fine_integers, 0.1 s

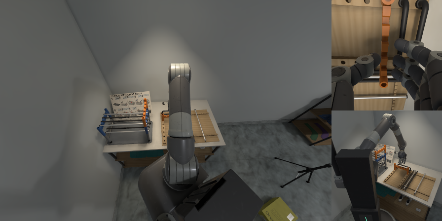R 554 -352 184, 6 -3 -100, 86 -50 6, 21, tips 0 -23 176, 30 21 178, 0 21 178, -30 21 179. Base. Head -35 50. Camera 3 113 1059, 52 -36 -77, -57 -82 0
55353,-35222,18364,26740,15397,515,2056,0,-2272,17612,3034,2130,17827,0,2115,17821,-3034,2079,17855,0,0,0,-6081,8784

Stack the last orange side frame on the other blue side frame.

55355,-35219,17866,26725,15412,515,2049,0,-2265,17620,3034,2126,17825,0,2111,17820,-3034,2068,17859,2,-1,5,-6076,8785
